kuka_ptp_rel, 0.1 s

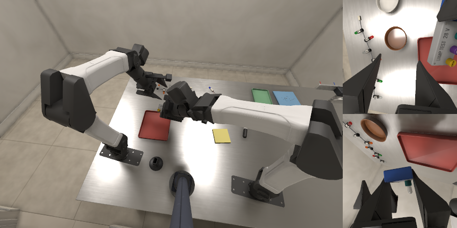R joints 68 8 106 20 99 -36, 275 98 126, 40 59 -70, -86 -1 -50, 41. L joints 5 -10 115 55 72 87, 350 177 152, 30 -35 -89, -92 14 -37, 66. Camera -90 18 635, 55 15 -82, 25 -97 0

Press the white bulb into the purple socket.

R: PTP_REL {A1 0.01, A2 1.13, A3 -0.36, A4 -1.41, A5 -1.30, A6 5.11}
R: GRIP(36.6)
L: PTP_REL {A1 -0.57, A2 -2.54, A3 2.56, A4 -2.77, A5 2.79, A6 -0.68}
L: GRIP(66.0)
